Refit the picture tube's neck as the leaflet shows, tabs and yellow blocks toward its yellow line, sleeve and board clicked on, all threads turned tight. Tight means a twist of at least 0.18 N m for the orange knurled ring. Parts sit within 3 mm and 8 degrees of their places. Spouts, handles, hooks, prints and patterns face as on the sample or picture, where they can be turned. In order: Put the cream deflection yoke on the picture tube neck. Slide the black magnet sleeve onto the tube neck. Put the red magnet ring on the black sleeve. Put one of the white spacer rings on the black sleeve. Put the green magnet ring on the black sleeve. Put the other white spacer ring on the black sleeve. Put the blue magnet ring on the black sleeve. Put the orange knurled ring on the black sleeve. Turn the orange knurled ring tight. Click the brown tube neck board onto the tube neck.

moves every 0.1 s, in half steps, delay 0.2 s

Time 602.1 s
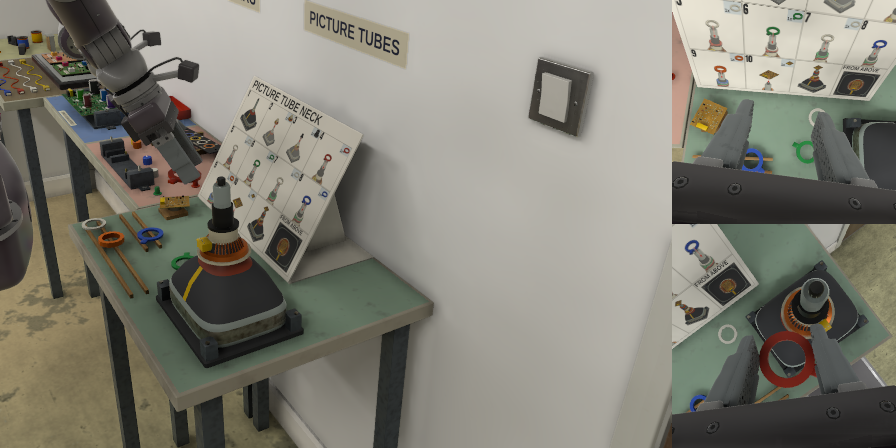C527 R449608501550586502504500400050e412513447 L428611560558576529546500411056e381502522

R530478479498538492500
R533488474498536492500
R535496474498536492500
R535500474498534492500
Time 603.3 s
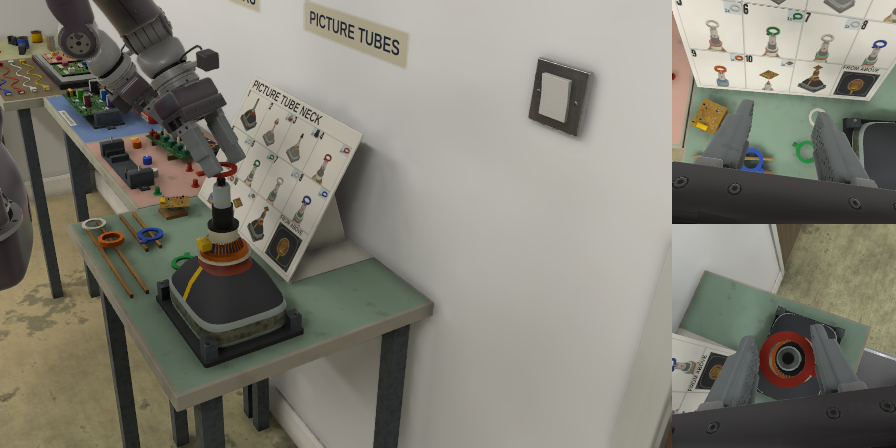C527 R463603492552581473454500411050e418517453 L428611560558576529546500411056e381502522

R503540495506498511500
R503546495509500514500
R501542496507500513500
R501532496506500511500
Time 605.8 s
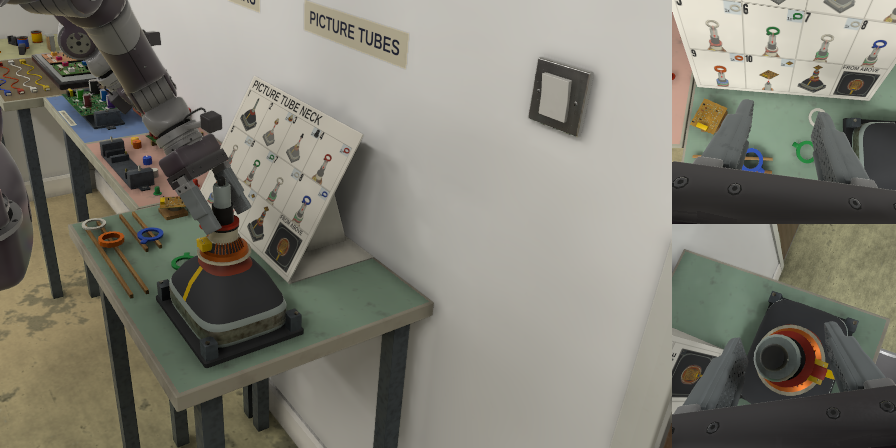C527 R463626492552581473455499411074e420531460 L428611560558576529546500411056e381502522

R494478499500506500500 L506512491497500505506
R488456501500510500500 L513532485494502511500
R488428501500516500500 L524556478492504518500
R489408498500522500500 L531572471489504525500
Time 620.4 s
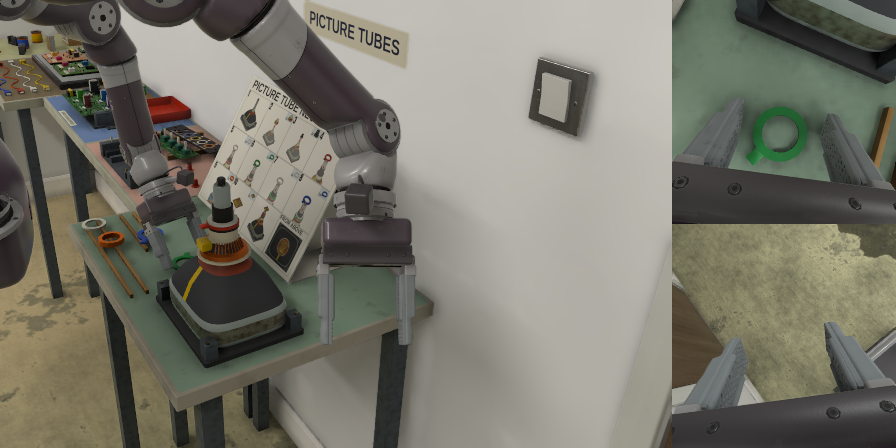C527 R512614398503581441400500494074e459523418 L435670535542581459430500429074e398558541

L498500498500500500460
L498498498500500500460
L498498498500500502460
L500498498500500502490
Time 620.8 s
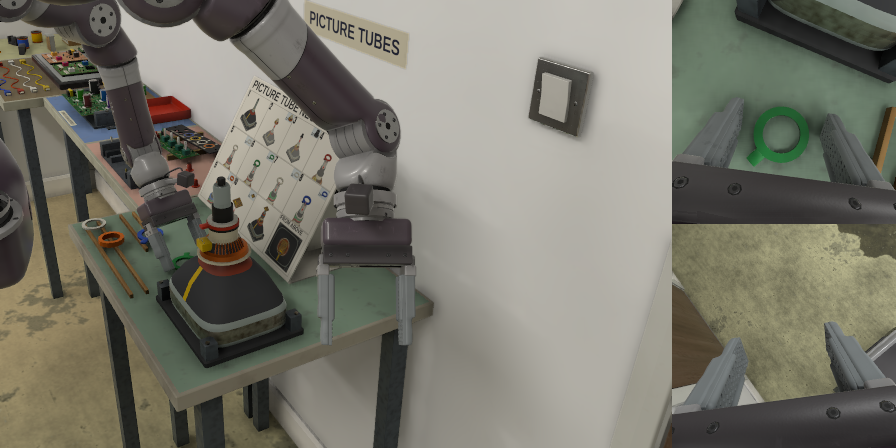C527 R512614398503581441400500494074e459523418 L435670535542581459429500429051e398558541

L500498498500500500490
L498500500500500500490
hold
hold
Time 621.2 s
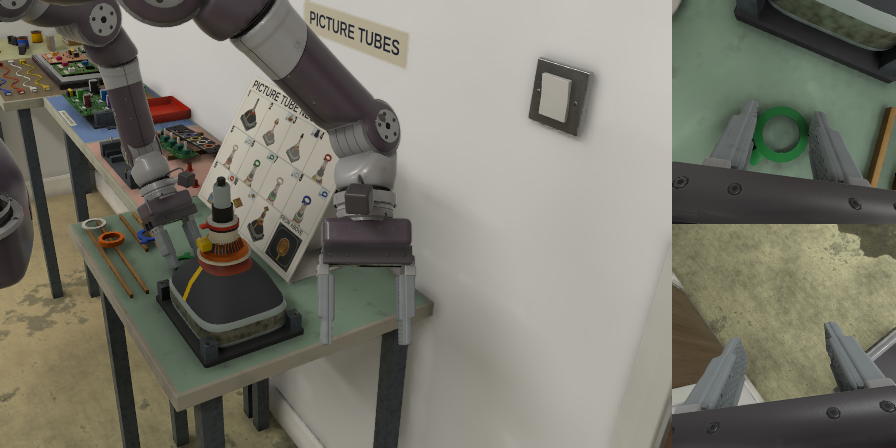C527 R512614398503581441400500494074e459523418 L435670535542581459429500429049e398558541

hold
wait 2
L500490500502492502500
L500478502505486505500
L500468500506482509500
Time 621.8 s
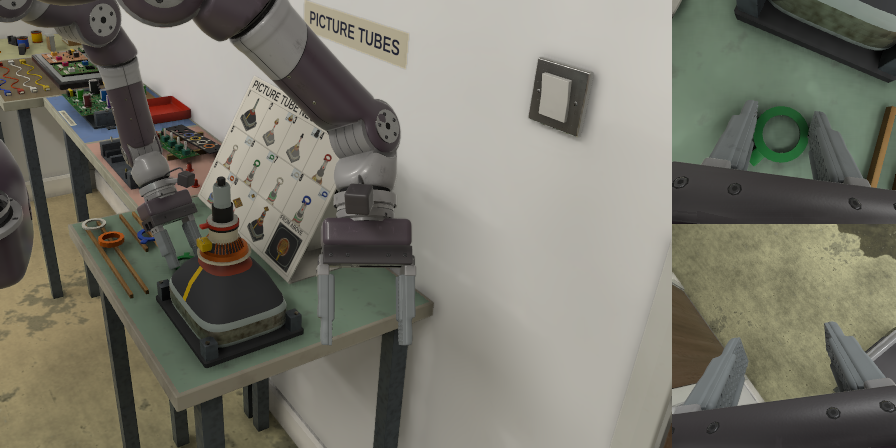C527 R512614398503581441400500494074e459523418 L435670535542581460431500428049e398557541

L500462498506478511500
L505458493508474510500
L509458486509472512500
L510456481507468515500
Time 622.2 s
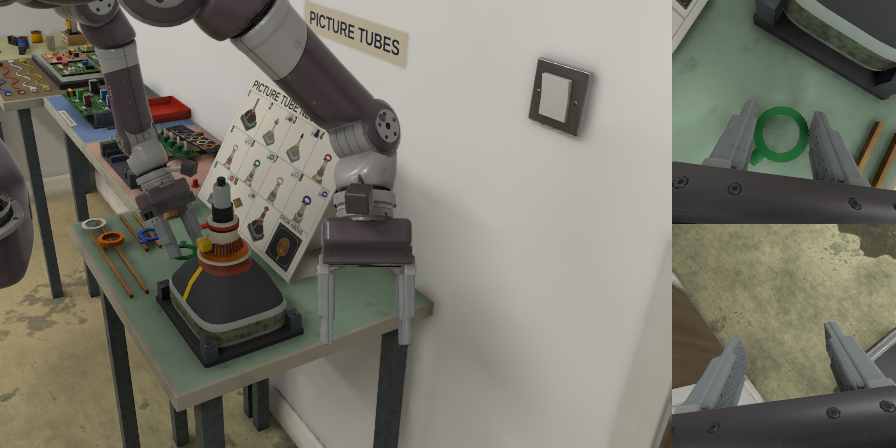C527 R512614398503581441400500494074e459523418 L436662535542586472444500417049e400546537

L512456479507468515500
L511456477507468513500
L511456477505466513500
L511454477503466514500
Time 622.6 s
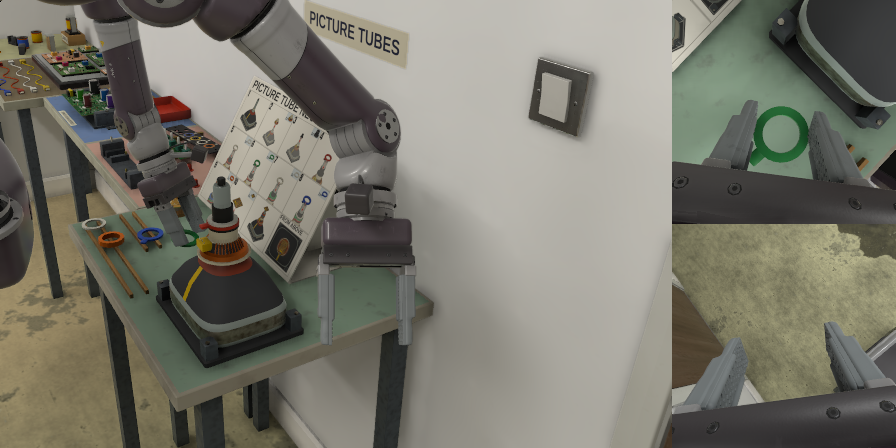C527 R512614398503581441400500494074e459523418 L439653530538592486466500406049e404533526

L509456478503468512500
L511456477502466510500
L511456475500466508500
L511454475500464508500
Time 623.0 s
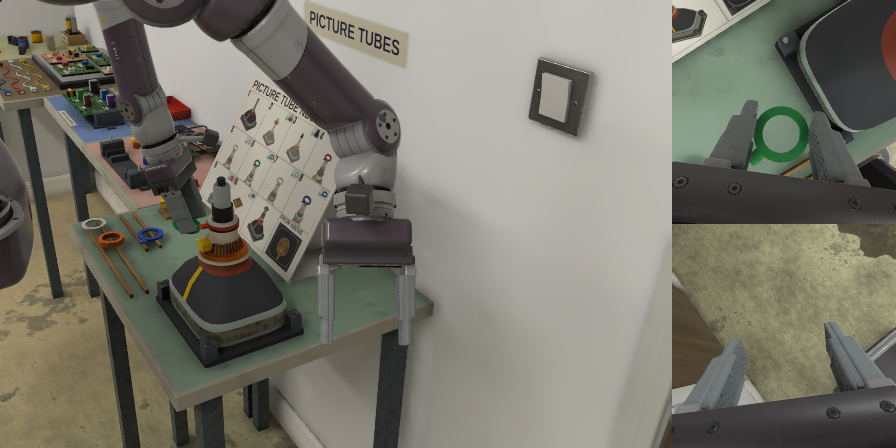C527 R512614398503581441400500494074e459523418 L442643525532595498492500400049e406522515

L511454477501464506500
L511456477500464502500
L511456477500464500500
L511456477500464500500
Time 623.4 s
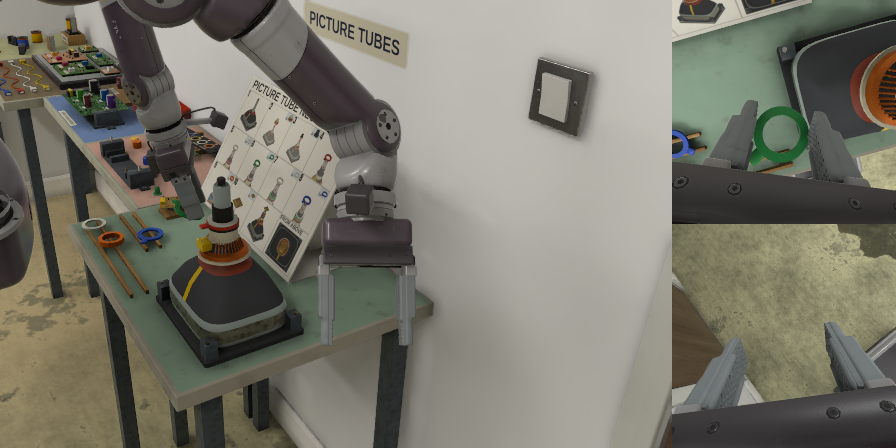C527 R512614398503581441400500494074e459523418 L445633520528596506520500402049e407513506

L514454479502466498500
L514456479503466495500
L511456477503466495500
L511454477505464493500
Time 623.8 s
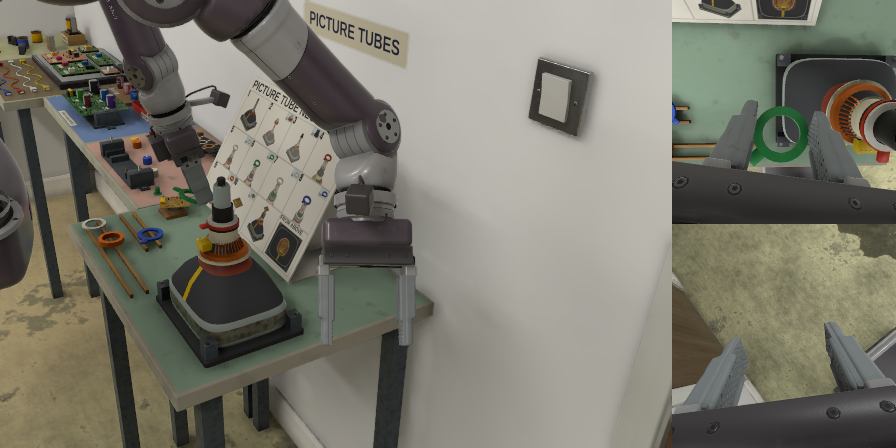C527 R512614398503581441400500494074e459523418 L449623515527595514546500411049e403506497

L514454479507464492500
L514454481509466492500
L514454481508468490500
L514454479510468490500
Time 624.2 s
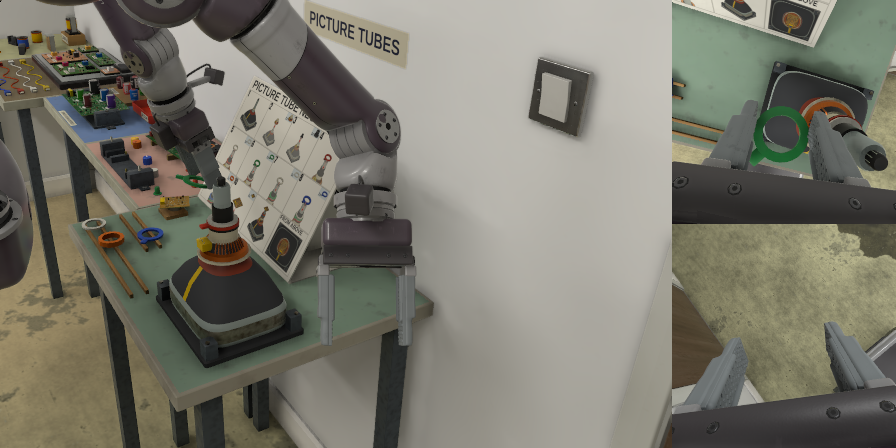C527 R512614398503581441400500494074e459523418 L452613510527593525568500427049e396504488

L514456479512466491500
L515464476515466493500
L518474472515468493500
L520486467515468493500
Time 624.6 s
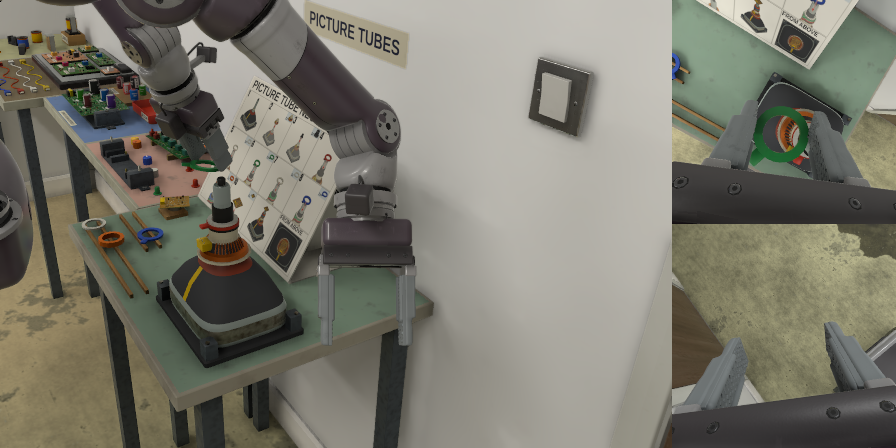C527 R512614398503581441400500494074e459523418 L456604505525588540584501446049e393504481

L521494465515470493500
L516498472513478493500
L510500479507484494500
L502500489503492497500
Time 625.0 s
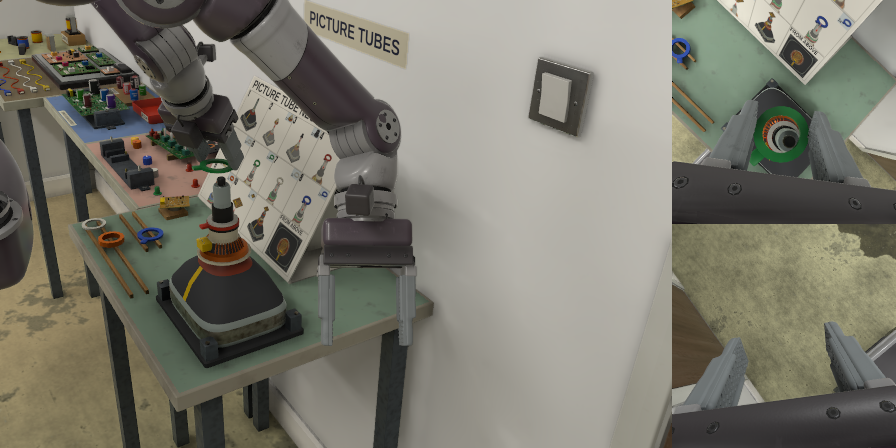C527 R512614398503581441400500494074e459523418 L460602498519582554594501466049e398509474

L498500498
hold
hold
hold
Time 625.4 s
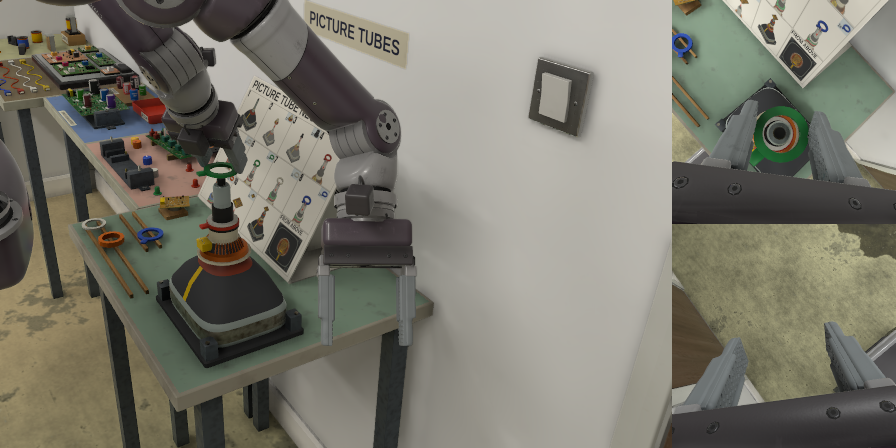C527 R512614398503581441400500494074e459523418 L461602497518581556595500469049e399510472

hold
L496498501
L494498501
hold
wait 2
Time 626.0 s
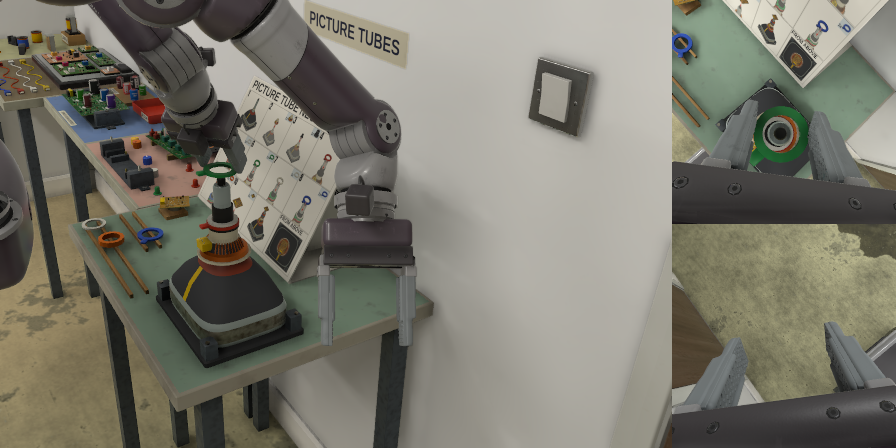C527 R512614398503581441400500494074e459523418 L461602497518581556595500469049e399510472

L498512502496498501500
L498526502490498502500
L498540502486500503500
L498546502485500505500
L498542502487500505500
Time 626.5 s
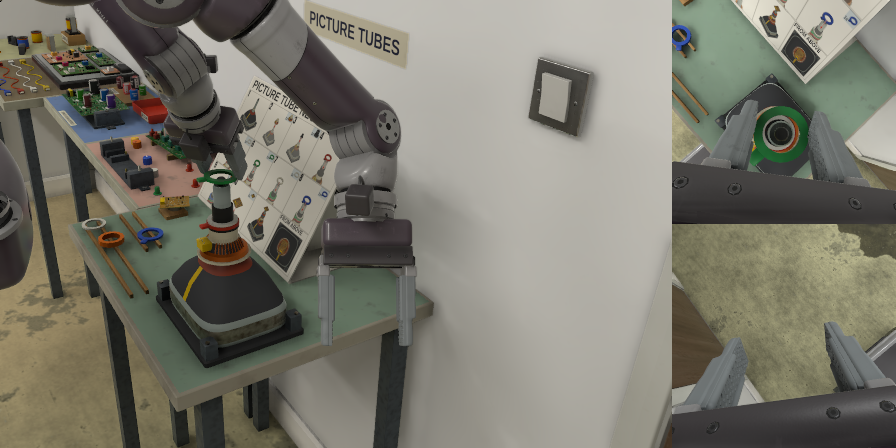C527 R512614398503581441400500494074e459523418 L461608497516584551595500470049e402512474

L498532502488500503500
L497520503
L496512501
L495508495
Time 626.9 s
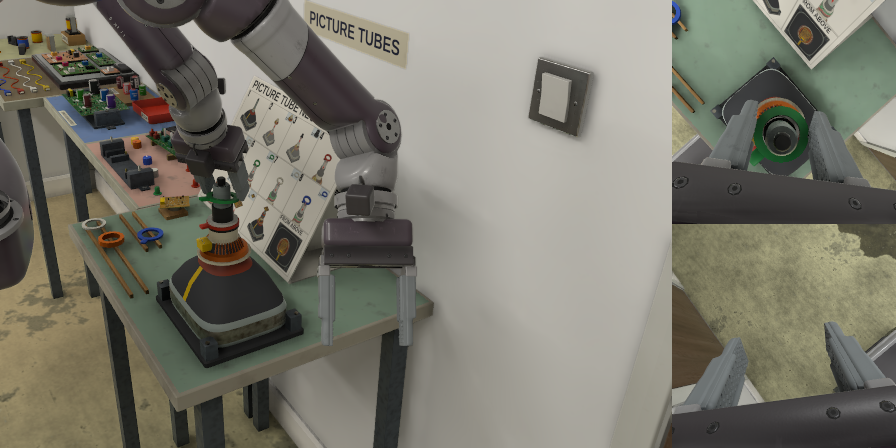C527 R512614398503581441400500494074e459523418 L461616498514589544595500470049e405515476

L496506493
L497506495507500496500
L498508498513500495500
L496506499509500496500
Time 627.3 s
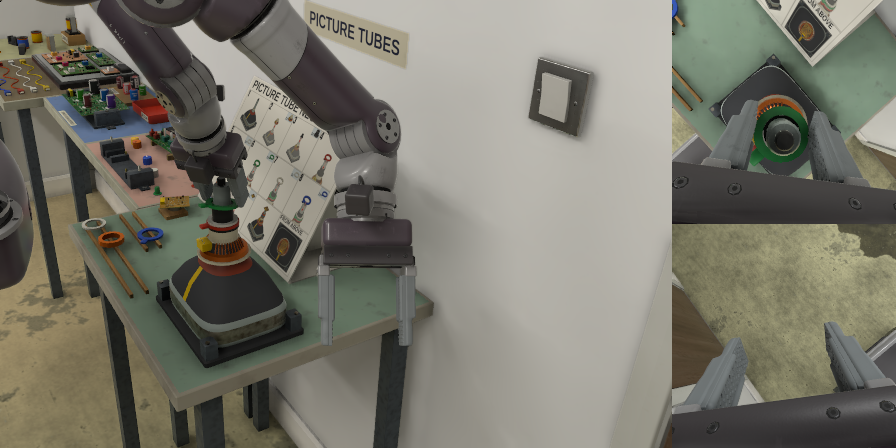C527 R512614398503581441400500494074e459523418 L461618497515587547595500470049e405517474

hold
hold
hold
L496506501504500499500
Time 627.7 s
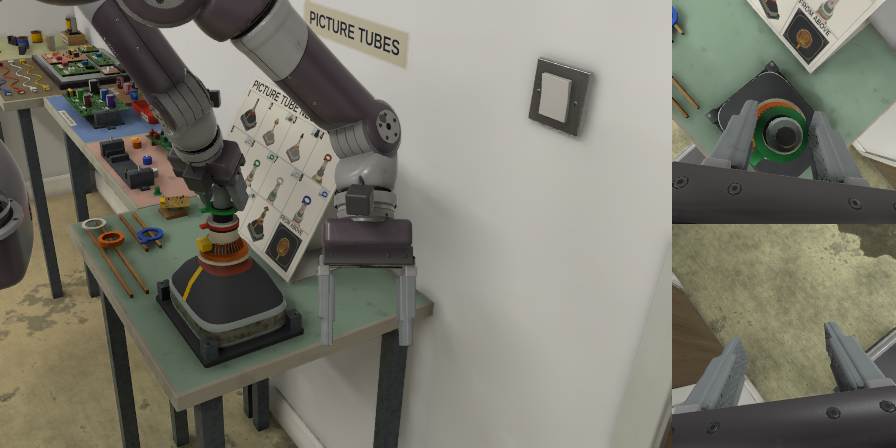C527 R512614398503581441400500494074e459523418 L461619497516585550595500470049e405518473

L498514500508500498500
L498518500510500498500
L498516500507502496524
L496510501505502497500
hold
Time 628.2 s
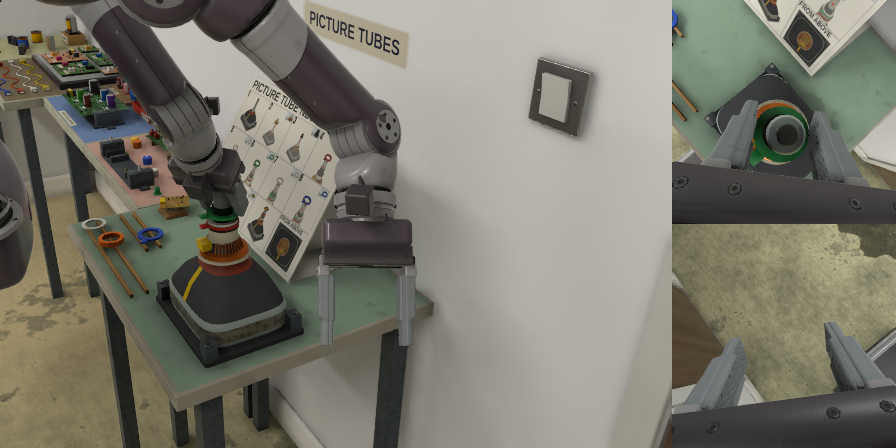C527 R512614398503581441400500494074e459523418 L461622496517582555595500470049e407523471

hold
hold
hold
L493486487498502502497
L488476472495504503500
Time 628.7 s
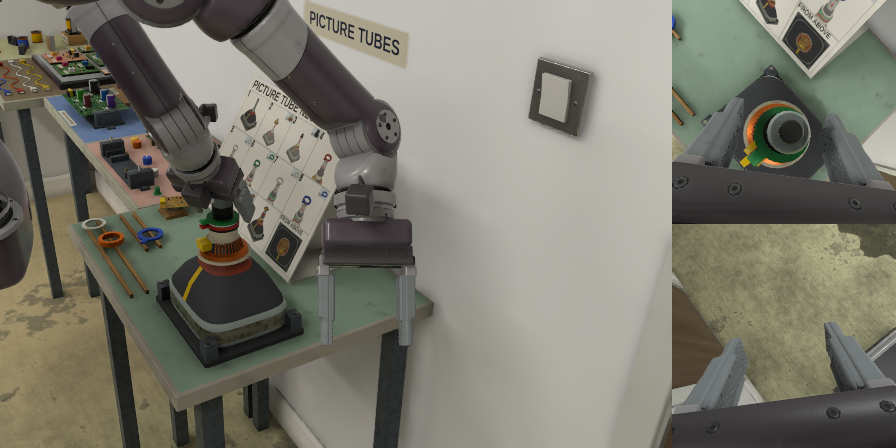C527 R512614398503581441400500494074e459523418 L461623496518581556595500470073e407523471

L483476457495508505500
L482480453493510506500
L488486480493510506500
L496488517493510506500
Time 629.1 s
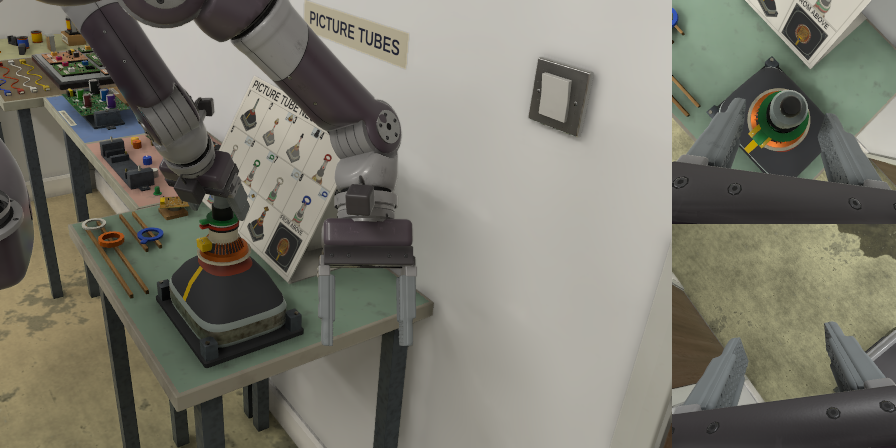C527 R512614398503581441400500494074e459523418 L458619489518583553594502465070e403518468

L506490558491510508500
L513490587491512508500
L513490599491512508500
L514488601491514508500
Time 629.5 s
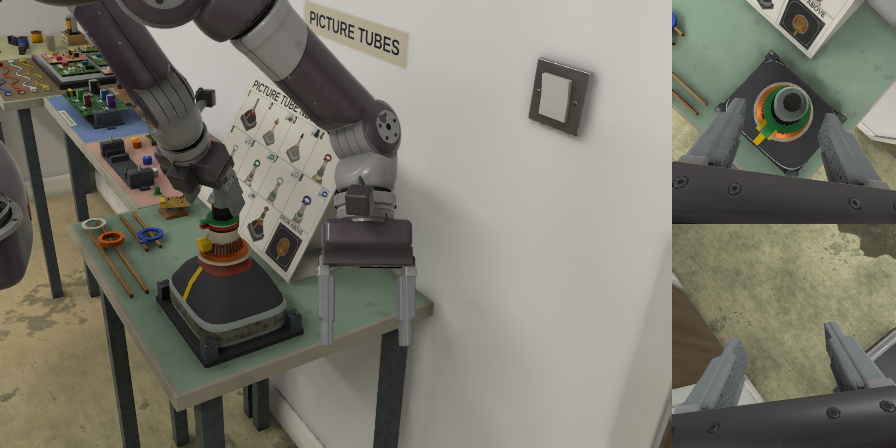C527 R512614398503581441400500494074e459523418 L459616496518587547591504458070e403514476

L512488602491514508500
L514488601491514508500
L512490604493514508500
L506494603493514508500
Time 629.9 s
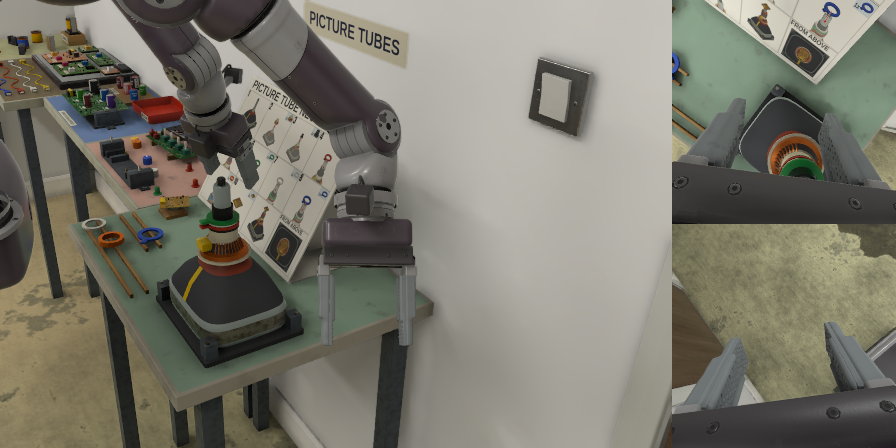C527 R512614398503581441400500494074e459523418 L462614518516591539585507448070e406512490

L491502600491518508500
L473514596491520508500
L448528581493520508500
L427540561495520507500
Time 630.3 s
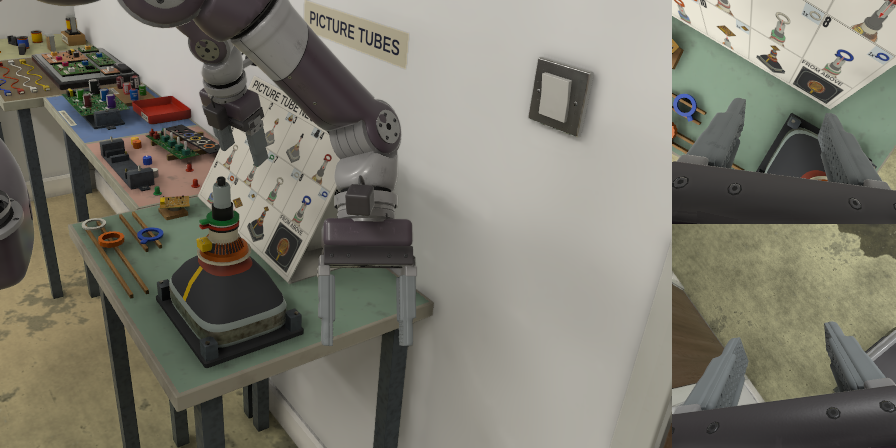C527 R512614398503581441400500494074e459523418 L463614541515594531577509437070e407513505

L413546541497520507500
L409550526497518505500
L408550520500518500500
L409550522503516497500
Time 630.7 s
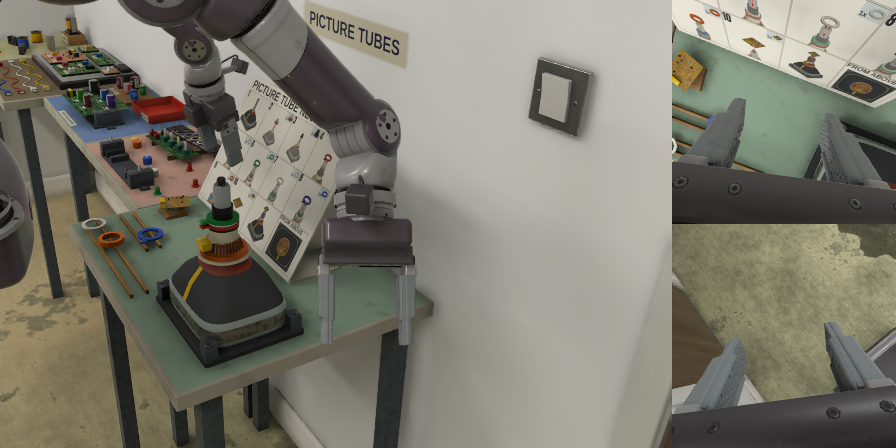C527 R512614398503581441400500494074e459523418 L447624553514596525566510426070e402514515

L410550521505514493500
L412550521506512489500
L412550519505508485500
L412550517505506485500
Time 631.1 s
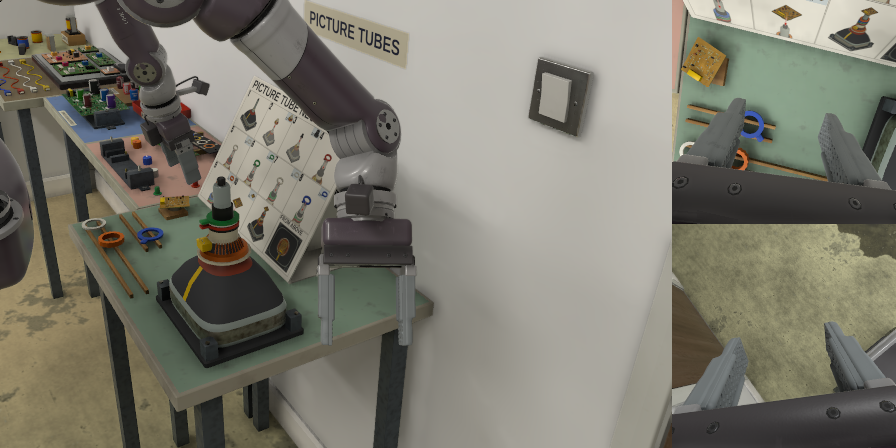C527 R512614398503581441400499494074e459523418 L427636558520595525557510419070e390521520

L412552517507504484500
L414550518506502482500e436550526
L412550521506502482500e441544549
Re500500500 L413550523504500483500e435550549
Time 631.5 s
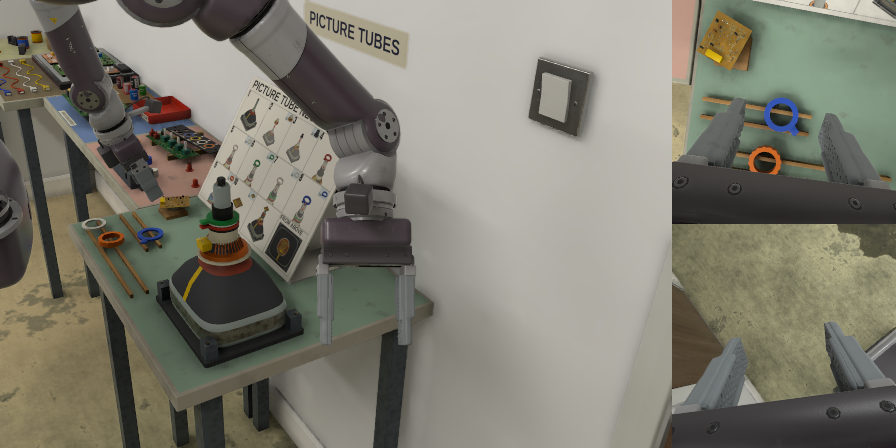C527 R512614398503581441400500494074e459523418 L408647562533590528554506416070e374533523

L414550520504500483500
L416546520505500485500
L434536514503500487500
L453526510502500491500
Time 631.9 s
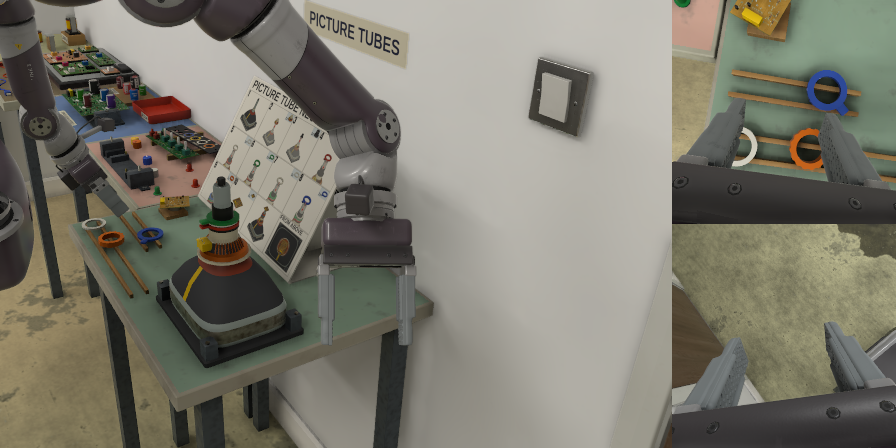C527 R512614398503581441400500494074e459523418 L389658567545584530554501416070e358544533

L477512505
hold
hold
hold
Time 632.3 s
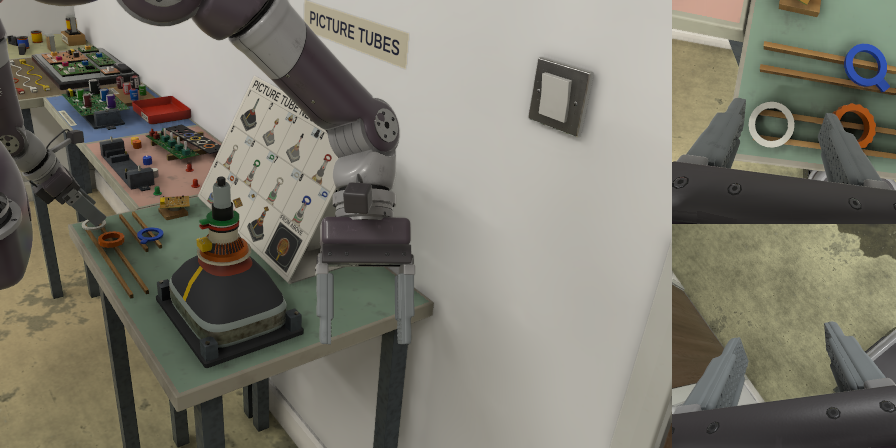C527 R512614398503581441400500494074e459523418 L381663569550581531553500415070e352549535

L498500498
hold
L499502504
L498510511
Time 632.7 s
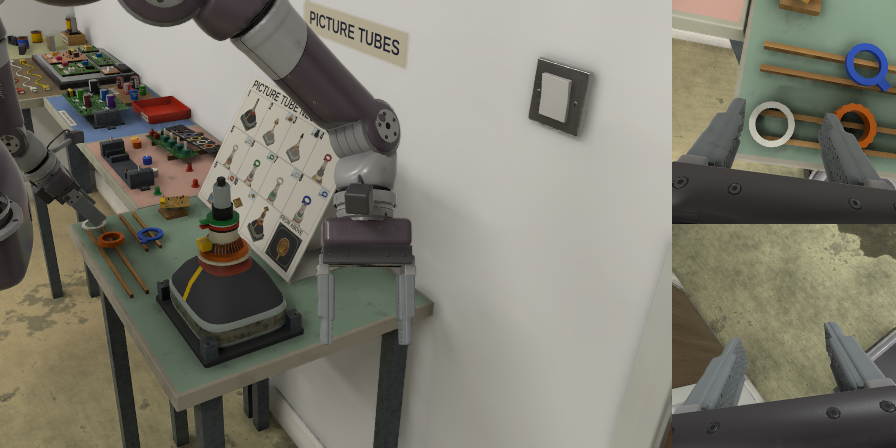C527 R512614398503581441400500494074e459523418 L381663569549581531554500416070e352549535

L499516515502498498500
L503520512
L502518508
L500512502
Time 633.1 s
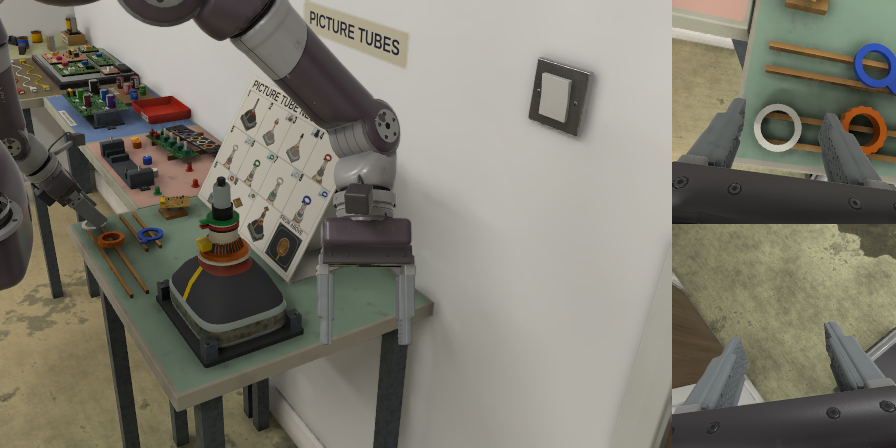C527 R512614398503581441400500494074e459523418 L381666571550581532554500416070e352553537

L500504498
L500500498
hold
hold
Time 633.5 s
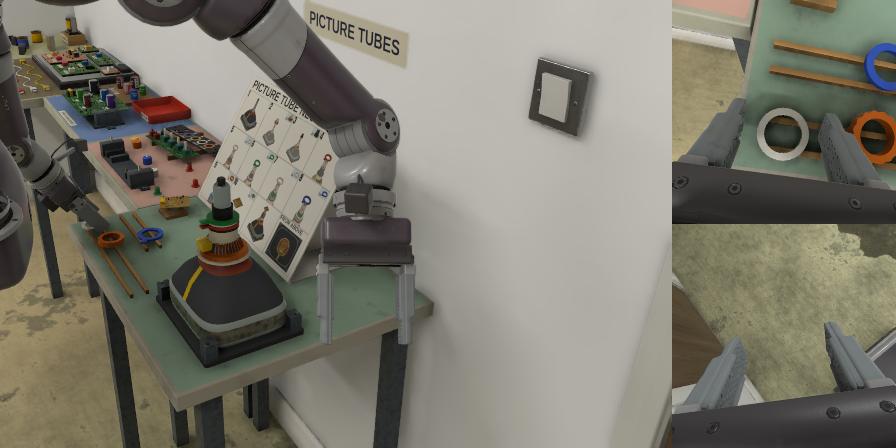C527 R512614398503581441400500494074e459523418 L381669572550581532554500416070e352555537

L498498498500500500460
L498498498500500500460
L500498498500500500460
L500498498500500500490
L500498498500500500490
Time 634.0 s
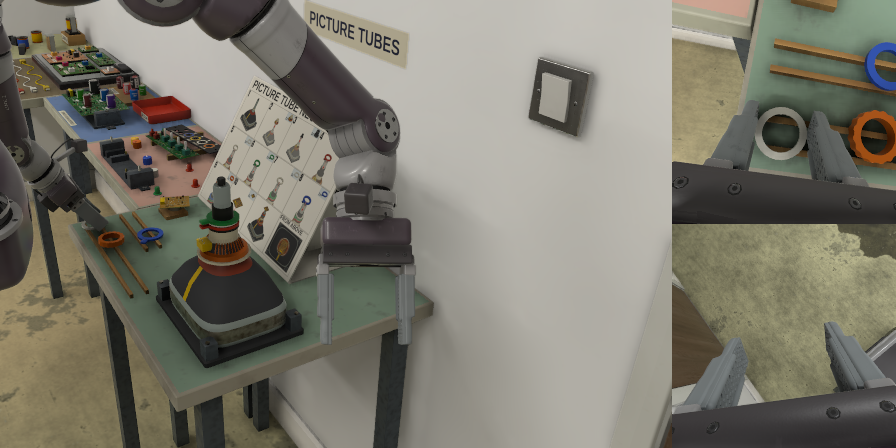C527 R512614398503581441400500494074e459523418 L381669572550581532554500416047e352555537

L500498498500500500490
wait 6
L500498498
hold
hold
L503476495500504500500
L508454490500508500500
L527440472500512500500
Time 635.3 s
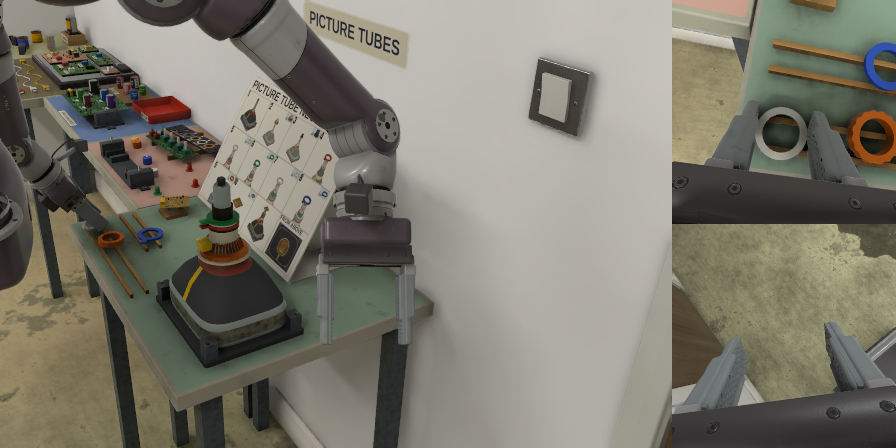C527 R512614398503581441400500494074e459523418 L381667572550581531553500415046e353553537

L547436453500514500500
L562438438500518500500
Re500502500 L569440432500518498500e545440472
L571440430500518498500
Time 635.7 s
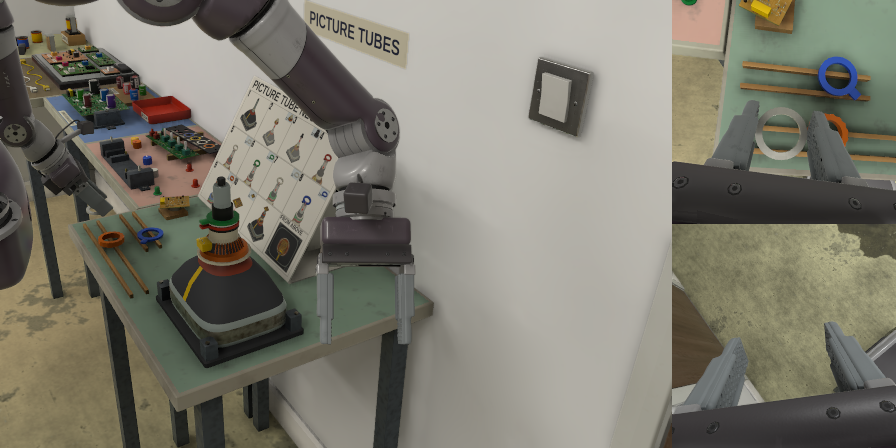C527 R512614398503581441400500494074e459523418 L390654563552581527545501411046e359540531

L571442430500518498500
L570442428498518498500
L571440430498520498500
L571440430500520498500
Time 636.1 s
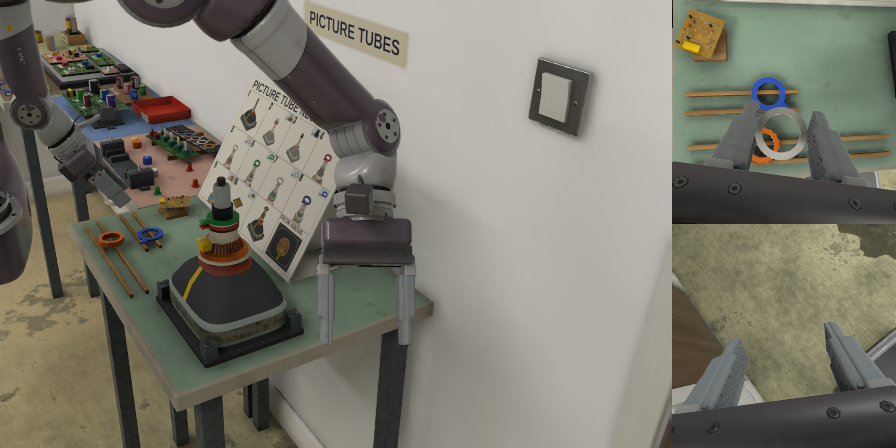C527 R512614398503581441400500494074e459523418 L406642548555581520534501406046e369527522

L569442432500518498500
L571442432498518498500
L571442432498518498500
L569440430500518498500
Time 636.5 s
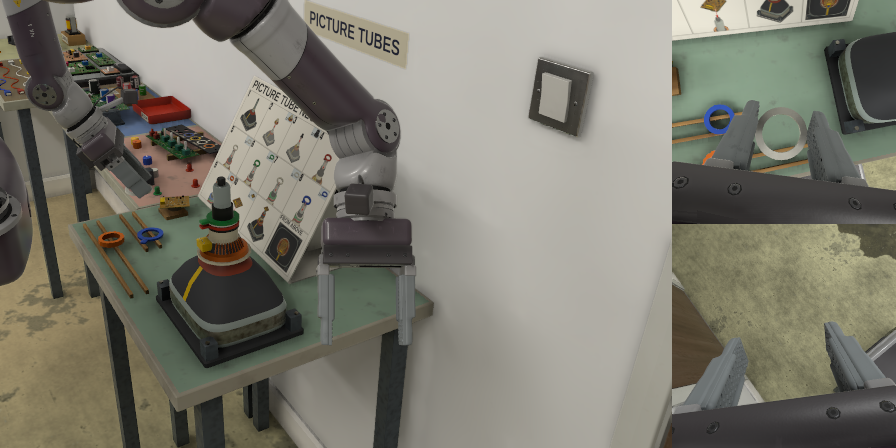C527 R512614398503581441400500494074e459523418 L422629534557581513521501402046e376516510

L569440430500518498500
L569442432498518498500
L571442432498520498500
L571442432498520498500
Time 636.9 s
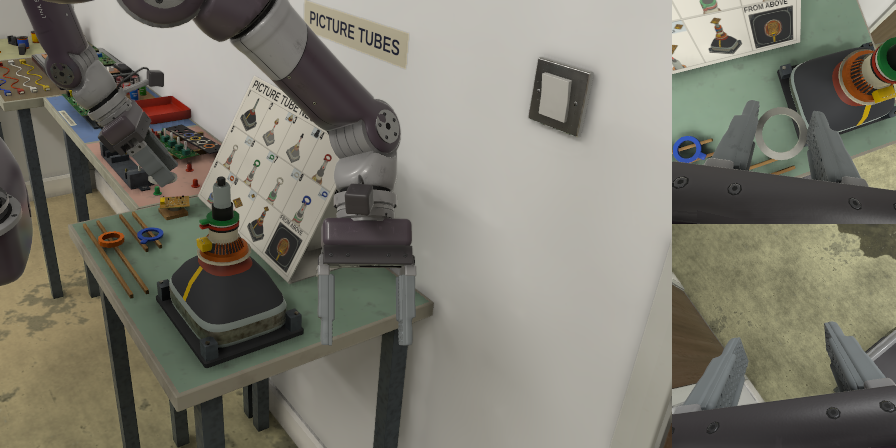C527 R512614398503581441400500494074e459523418 L437616519558581505508501400046e380507499

L571444430498518498500
L574452427500518498500
L573466429500518498500
L561482440498514498500
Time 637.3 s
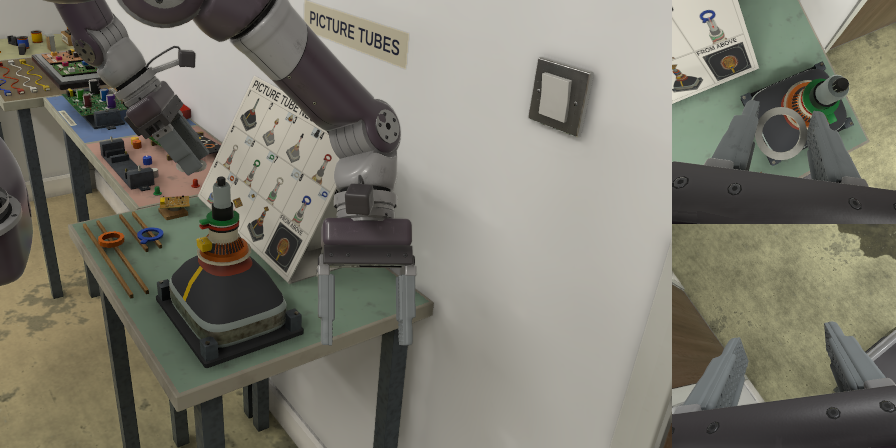C527 R512614398503581441400500494074e459523418 L453605503558581497495500400046e385499492

L544494456498510498500
L522498477500506498500
hold
L498496498
